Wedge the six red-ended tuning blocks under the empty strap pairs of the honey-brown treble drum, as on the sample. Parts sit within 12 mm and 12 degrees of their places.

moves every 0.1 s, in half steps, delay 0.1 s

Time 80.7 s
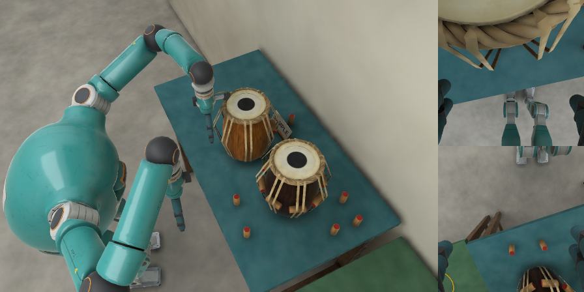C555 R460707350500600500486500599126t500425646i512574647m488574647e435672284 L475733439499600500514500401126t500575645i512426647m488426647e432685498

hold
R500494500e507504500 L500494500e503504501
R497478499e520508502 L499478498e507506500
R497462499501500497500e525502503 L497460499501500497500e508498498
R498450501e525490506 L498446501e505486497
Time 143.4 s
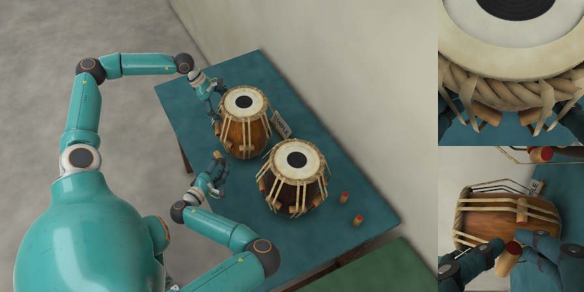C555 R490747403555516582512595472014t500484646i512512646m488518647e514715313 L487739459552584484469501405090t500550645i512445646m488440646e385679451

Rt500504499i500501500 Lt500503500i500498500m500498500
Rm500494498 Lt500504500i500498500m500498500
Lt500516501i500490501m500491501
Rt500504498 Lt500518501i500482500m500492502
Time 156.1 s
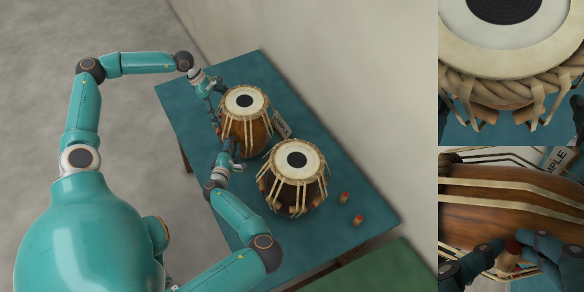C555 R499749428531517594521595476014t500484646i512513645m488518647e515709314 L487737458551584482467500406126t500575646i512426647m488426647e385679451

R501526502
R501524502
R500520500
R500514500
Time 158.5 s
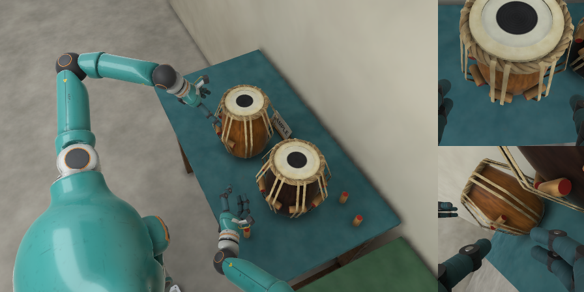C555 R501752374514513598562576481043t500469646i512529647m488529647e531699272 L478722444550584520537501407126t500575646i512426647m488426647e376671448

R583508409492498460500e490458403 L528534492499478498500e549510507
R591510419489502460500e485462418 L525538503500490500500
R598512430488504461500e480478421 L521540511
R607514441486508462500e480486433 L520538514
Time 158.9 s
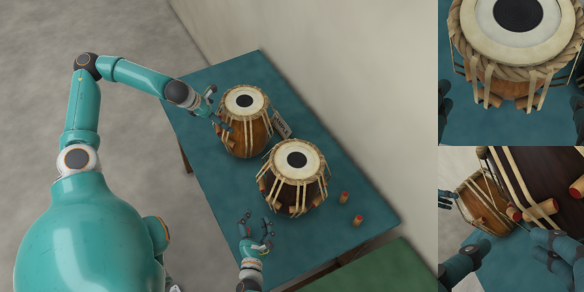C555 R518753354516515598582553478043t500469646i512529647m488529647e529690251 L484729441546584529553500415126t500575646i512426647m488426647e387674450

R612518453483510461500e487484459 L519532512
R614518463481510462500e493484481 L515530509
R618516475479510466500e499486503 L511522507
R620516485478508469500 L508514505
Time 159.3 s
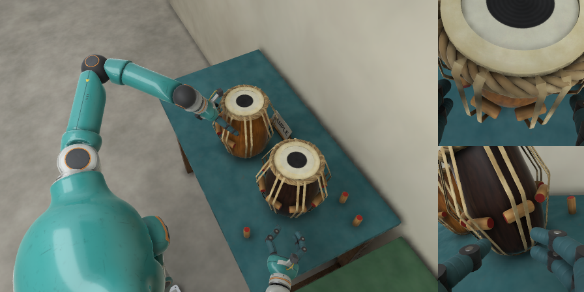C555 R542757343527520594592525468043t500469646i512529647m488529647e526687241 L488736444546584529553500415126t500575646i512426647m488426647e391677451

R619516500477508470500
R618518512475508471500 L501502502
R618516528476506472500e517504562
R615514538475504475500e517508574
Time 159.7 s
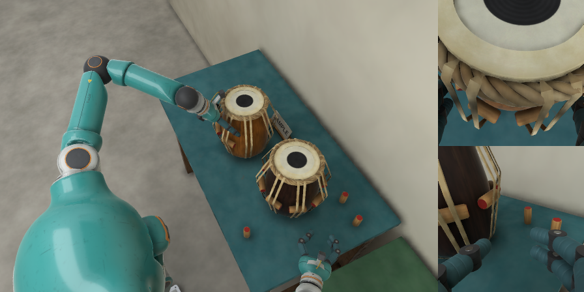C555 R568760342538528588592497461043t500469646i512529647m488529647e528686246 L489738444546584529553500415126t500575646i512426647m488426647e392677451

R605512541478502479500e514514573
R593512537480504482500e511516571
R569512528484504486500e506518555
R545504519489502490500
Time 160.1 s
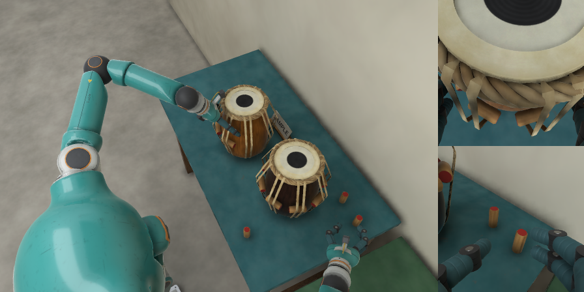C555 R592763351545536582589474462043t500469646i512529647m488529647e531690264 L489738444546584529553500415126t500575646i512426647m488426647e392677451

R521504508
hold
R500502500
hold
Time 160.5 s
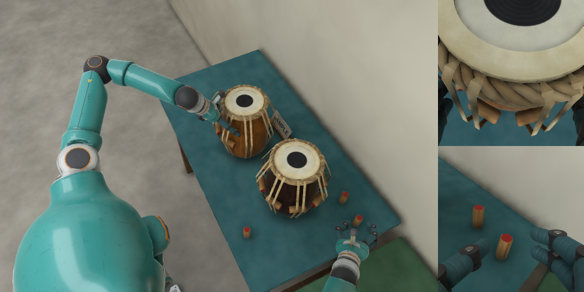C555 R597763352547538580588470463043t500469646i512529647m488529647e531691267 L489738444546584529553500415126t500575646i512426647m488426647e392677451

R501502502
R503504505
R505510511
R509518518
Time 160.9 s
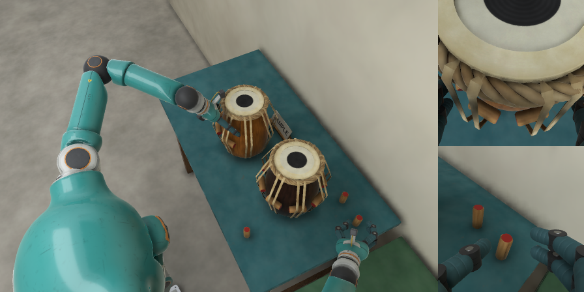C555 R597764353547538580588471463043t500469646i512529647m488529647e531691267 L489738444546584529553500415126t500575646i512426647m488426647e392677451

R511524526
R513526529
R513526529
R514524527
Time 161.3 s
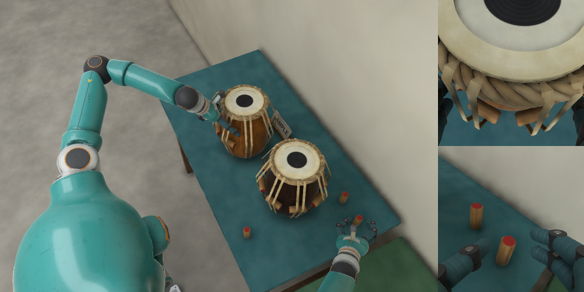C555 R599769358546538580588471463043t500469646i512529647m488529647e531697273 L489738444546584529553500415126t500575646i512426647m488426647e392677451

R513520520
R508514514
R505508509
hold
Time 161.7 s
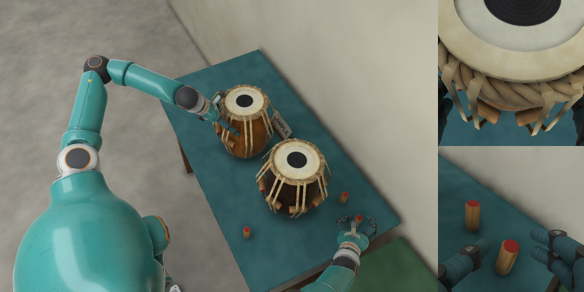C555 R601773362546538580588471463043t500469646i512529647m488529647e529703280 L489738444546584529553500415126t500575646i512426647m488426647e392677451

R501502502
hold
hold
R500502500t500505500i500496500m500495500 L500504500t500496500i500504500m500504500
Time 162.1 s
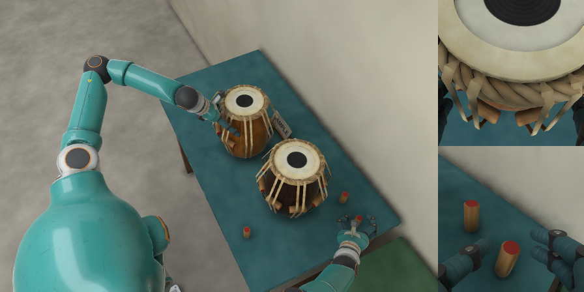C555 R602773363546538580588471463043t500469646i512529647m488529647e529704281 L489738444546584529553500415126t500575646i512426647m488426647e392677451

R499502503t500513500i500488500m500487500 L501506502500502500500t500488500i500512500m500512500
Rt500513500i500488500 L501506502i500512500
R501500502t500508500i500488500m500489500 L501504502t500490499i500511499m500510499
Rt500508497i500494498m500494498 Lt500493499i500511499m500510499
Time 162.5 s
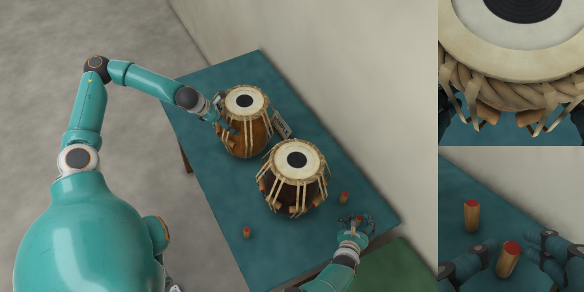C555 R602774363546538580588471463021t500480646i512519647m488519647e529704281 L489739445546584528552500415110t500564646i512438647m488437647e392678451

Rt500516493i500489496m500488495 L500502500t500494500i500512500m500511500
Rt500521490i500487494m500484493 L500502500t500494500i500506500m500498500
R500498500t500518493i500489496 Lt500494500i500506501
R499490498t500514494m500481493 Lt500493499i500501500
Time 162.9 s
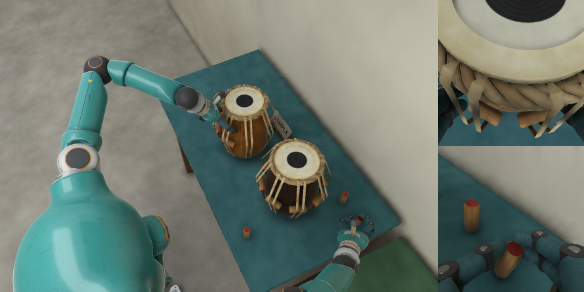C555 R602774364546538580588471463009t500487643i512507642m488519647e529704282 L489739445546584528552500415095t500557646i512447646m488441646e392678451

R495478496501500502500t500512495m500478492 L500500500500502500500t500500501i500506501m500507501
R483468487502502508500t500510496i500501501m500481494 L499500503500506500500t500489501i500516500m500518501
R467462473506502517500t500508497i500502501m500483494 L496500505500508500500t500478500i500525499m500526500
R446464454511502529500t500507498i500503502m500484495 L495500508500514500500t500472499i500527498m500523500
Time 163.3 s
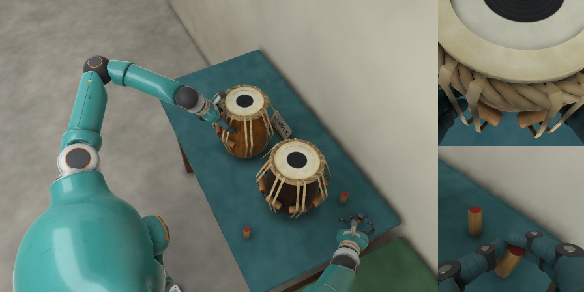C555 R599769361546538580589475462007t500488644i512504642m488520647e530700278 L489739445547584528550500414092t500555646i512448646m488445647e392678451

R427472439514502538500t500506498i500504502m500485495 L493500511500522500500t500470498i500528498m500523500
R412476432518502545500t500505498m500486495 L489500516499530498500t500472498i500529498
R403480433519502550500t500505498i500504501m500488496 L490500518499536498500
R396482444517502551500t500503499i500504501m500489496 L491500520499538498500m500524499
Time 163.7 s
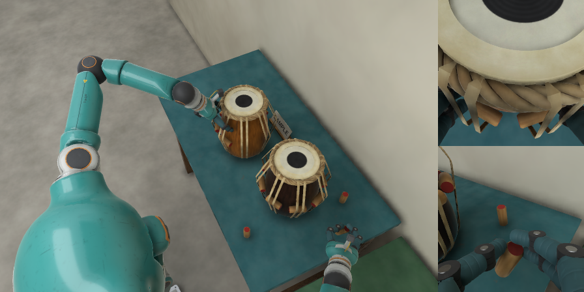C555 R580763347534541585590511458010t500486645i512508644m488519647e529686255 L487739448550584520535501406088t500552645i512448646m488445647e386677451

R389482460514502550500 L494500520499540498500
R383484478513502548500m500487496 L495500519497542499500
R380484492513502548500t500506498 L497500518497542499500
R380482508512502547500t500507497i500499500m500487496e489486474 L500500519499544498500t500475499i500532498
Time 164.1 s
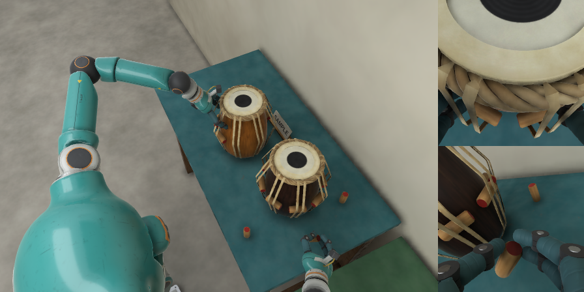C555 R559759341523542588581542459012t500485645i512511644m488518647e526681244 L486739452553584508514501401088t500551645i512447646m488445646e382676450

R382482521511502545500t500509497i500498500e494488487 L500500516499544498500
R384482536512504542500e502496508 L502500515497542499500
R389480549512506539500t500508498e511498533 L502500515498540501500
R394482560512508535500t500507498i500501500m500489496e519498561 L503500512500538500500
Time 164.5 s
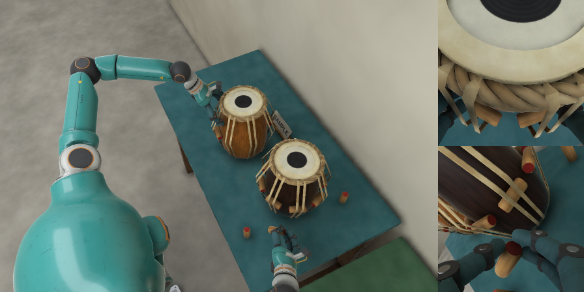C555 R534755347513539591562569462011t500485645i512509644m488518647e525679241 L486739456554584494489500401088t500551645i512447646m488445646e382678450

R397486570513512532500t500505498m500490496 L502500508499534498500
R403486578513518529500t500504498i500503501m500491497 L500500504497526499500
R410488583515524524500t500503499i500503501m500492497 L499500503498518501500
R419490590516530518500e511548644 L497500499498514501500
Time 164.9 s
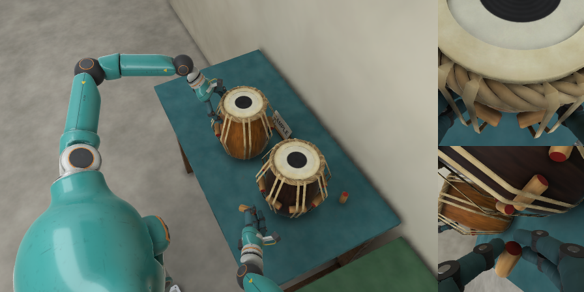C555 R513752363515533593540584464013t500484646i512511645m488518647e529681257 L487739458553584485473501404088t500551645i512447646m488444646e384679451

R426490597517534516500t500505498i500501500m500490497e495562656
R434492604516538511500t500506498i500499500e476576660
R442492608517540508500t500507498m500490497e455582656
R451494603517538504500m500489497e439580641
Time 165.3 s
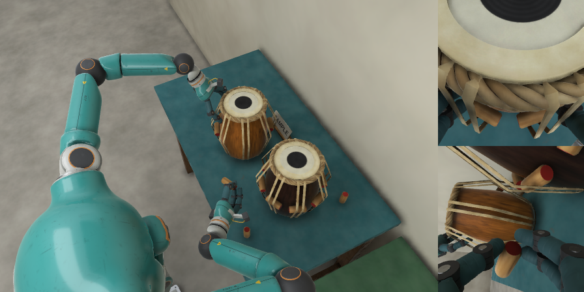C555 R498750384535524590522592467013t500484646i512512645m488518647e528693289 L487739459552584484470501405088t500551645i512447646m488444646e385680451

R458492592515534502500e432566615
R468496566511526503500t500505498m500491497
R479496543507518503500t500504498i500501500m500492497
R491498520t500503499i500502501m500493498
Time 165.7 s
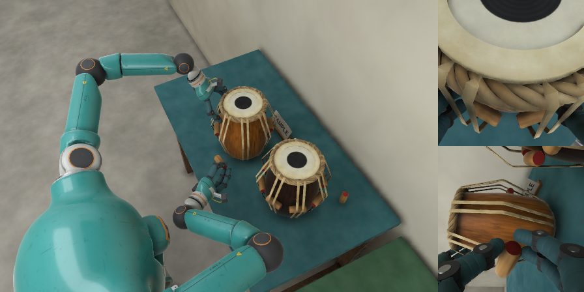C555 R490749402554517582513595472013t500484646i512511645m488518647e515707314 L487739459552584484469501405088t500551645i512447646m488444646e385680451

R496498505502502499500t500503499i500503501
R500500500i500501500m500492497
Rt500505498
R500500500 Lt500482500i500524499m500520501
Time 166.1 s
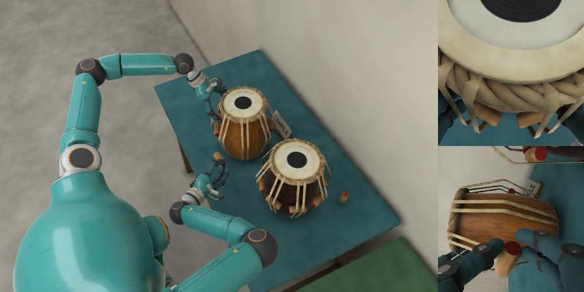C555 R489749403556516581512595472014t500483646i512513646m488517647e513709317 L487739459552584483469501405088t500551645i512447646m488444646e385680451

R504500502500502500500 Lt500494501i500508501m500507501
R510500508500506500500t500507498i500499500m500491497 L498498497t500501500i500499500m500499500
R514498515500508500500i500498500m500490497 Lt500502500i500498500m500499500
R517500520500510500500t500508497i500498499 Lt500503500i500497500m500498500
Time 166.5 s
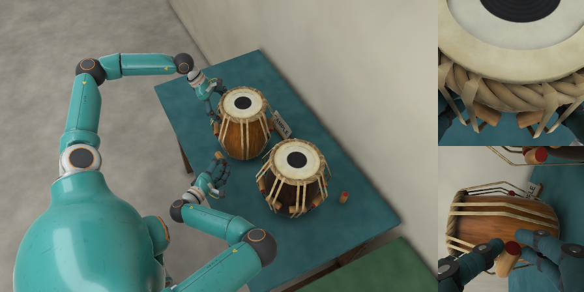C555 R491749405559516579512595472014t500484646i512512645m488517647e512710318 L487739458552584483468500405092t500552645i512445646m488441646e385680451

R515500517500510500500t500507497 Lt500504500i500497500m500498500
R512500512t500506498i500501500m500491497 Lt500515500i500488500m500490500
R506500506500502500500t500504498m500492497 Lt500520500i500483501m500484500
Lt500516500i500486501m500487500
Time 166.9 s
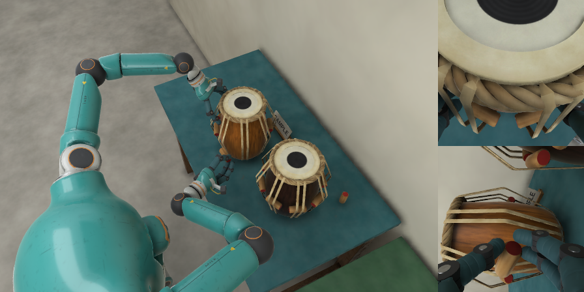C555 R494749408563516576510595471013t500484646i512511645m488518647e510710320 L487739458552584482468500405109t500562646i512437646m488434646e385680451

Rt500505498m500491497 Li500492500m500495500
Rt500507498i500499500m500490497 L498500501t500503500i500499500
Rt500509497i500497499m500488496 Lm500502501
hold
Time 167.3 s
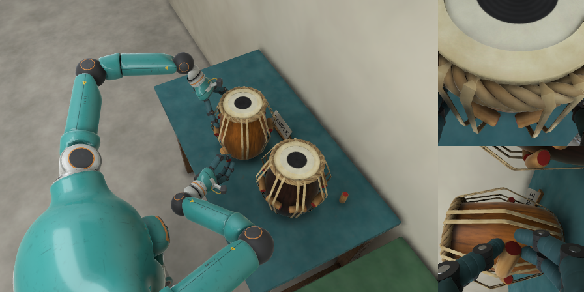C555 R494749408563516576510595471013t500484645i512511645m488518647e510710320 L487739458552584482468500405126t500574646i512425646m488425646e385680451

R503498505
R509498511t500507497i500499500m500489496
R519498519500496500500t500506498i500501501m500490497
R528498530497494499500i500502501
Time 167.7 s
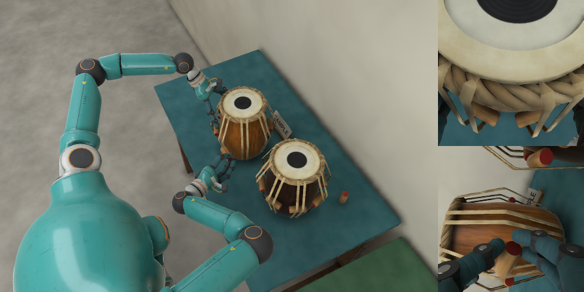C555 R495749409563516576510595471012t500485645i512509644m488518647e510710320 L487739458552584482468500405126t500575646i512426647m488426647e385680451

R526498535497492499500t500505498m500491497
R517500536499488498500
R506500534500482500500t500504499i500502500
R498500532500478500500
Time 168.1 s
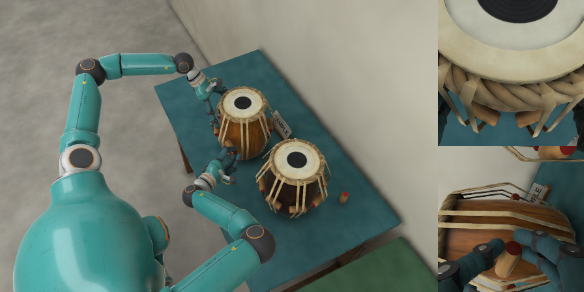C555 R500748417557517580513595471013t500484645i512511645m488518647e511708320 L487739458552584482468500405126t500575646i512426647m488426647e385680451

R493500528500476500500i500501500m500490497
R491500527500476500500t500506498
R489498523500480500500i500499500
R488498522500484500500
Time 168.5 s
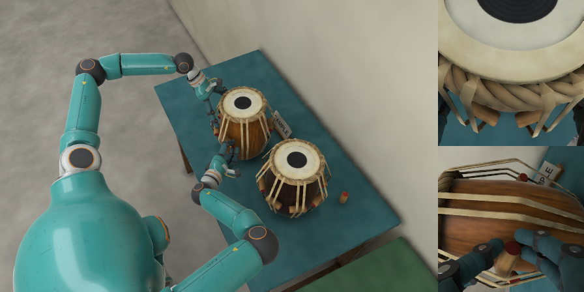C555 R498748423543517589518595474014t500484646i512512645m488517647e513706318 L487739458552584482468500405126t500575646i512426647m488426647e385680451

R490502518500488500500
R491508512500492500500
R495516508500496500500
R499522503500498500500t500505498i500501500m500492497
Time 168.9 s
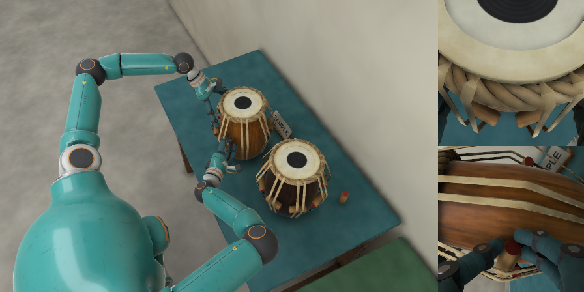C555 R496749427536517592520595475013t500484646i512511645m488517647e513705318 L487739458552584482468500405126t500575646i512426647m488426647e385680451

R501526502e493512504
R501526502
R498520501m500491497
R500516500t500507498i500499500m500490497
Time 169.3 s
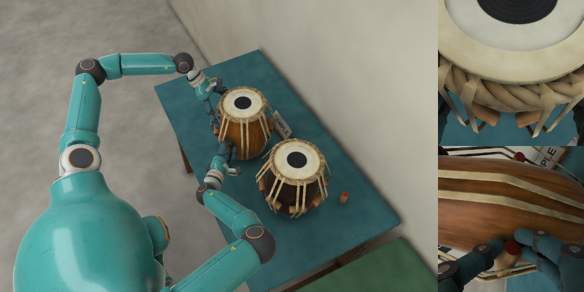C555 R496755427535517592520595475014t500484646i512512645m488517647e511708319 L487739458552584482468500405126t500575646i512426647m488426647e385680451

Rm500489496
R500504500t500508497i500498499
Rt500507498i500499500m500490497
Rt500506498m500491497
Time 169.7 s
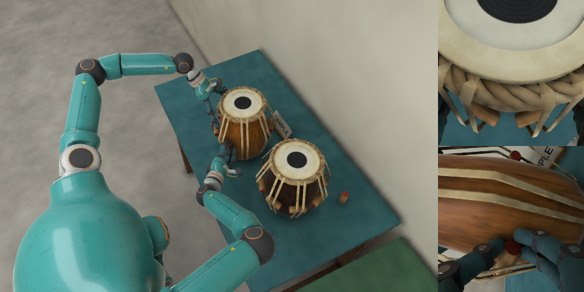C555 R496756427535517592520595475013t500484646i512511645m488517647e511710319 L487739458552584482468500405126t500575646i512426647m488426647e385680451

Ri500501500
Rt500503499i500501500m500495499 L498496501
R502500499t500501500i500500499m500499500 L492488502
R499498494t500498500i500501500m500501500 L484474505
R493498488t500497500i500503500m500503500 L476462507
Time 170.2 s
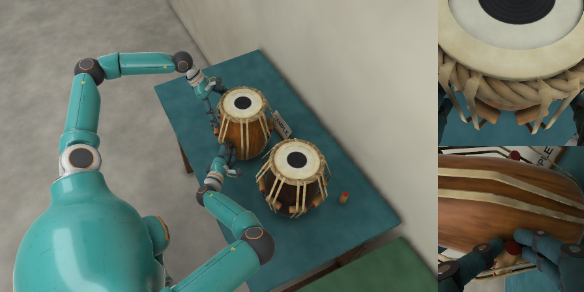C555 R496756427535517592520595475014t500483646i512511644m488518648e511710319 L486737458552584482468500405126t500575646i512426647m488426647e384680451

R485498476t500496499i500505500m500504499 L470454509500498500500
R480494460t500492499i500509501m500507499 L468450505500494500500
R481490442500498500500t500488500i500514502m500510500 L469452495500486500500
R485486422502494499500t500490500i500513502m500508500 L471460483500474500500
